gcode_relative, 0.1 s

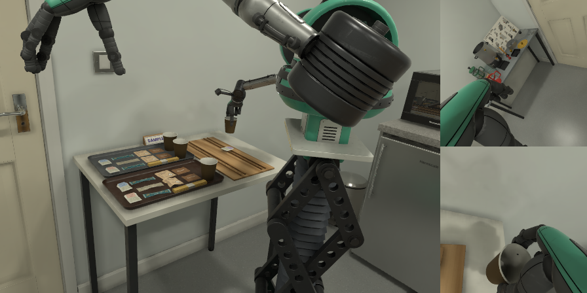R 276 -742 104, 0 0 -100, 23 -97 0, 55, tips 15 10 125, 24 80 125, 6 80 125, -10 40 63, -21 39 57. L 441 395 501, 1 0 -100, -96 -26 -1, 96, tips 15 12 123, 21 -106 124, 4 -106 125, -13 -107 122, -28 -104 102. Base. Camera 170 878 576, 9 -93 -35, -99 -12 7

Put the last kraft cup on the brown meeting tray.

T1 G91 G1 X1.2 Y4.4 Z0.5 A0.0 B0.0 C0.0 S51.2
